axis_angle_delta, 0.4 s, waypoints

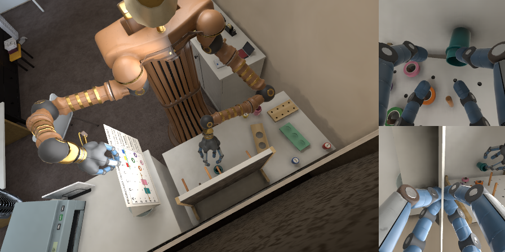R 440 -496 1351, 1 21 -98, 75 65 15, 3, tips 0 -11 178, 12 0 178, 1 12 178, -11 -1 178. L 549 -89 902, 51 -28 -81, -44 73 -53, 65, tips 0 43 179, 43 0 179, 0 -43 179, -43 0 179. Base. Camera 854 -187 2141, -43 7 -90, 48 86 -17

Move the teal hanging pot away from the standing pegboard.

right position: 0.0 0.0 0.1; gripper: 0.0; thumb: 0.0 1.5 -1.0; index: -1.8 -1.0 -1.1; middle: -0.9 -1.9 -1.2; ring: 2.1 0.5 -1.4
left position: 3.4 1.1 -1.2; rotation: 0.55 0.72 -0.42 25.1; thumb: 0.0 0.0 0.0; index: 0.0 0.0 0.0; ring: 0.0 0.0 0.0
base: 0.0 0.0 0.0
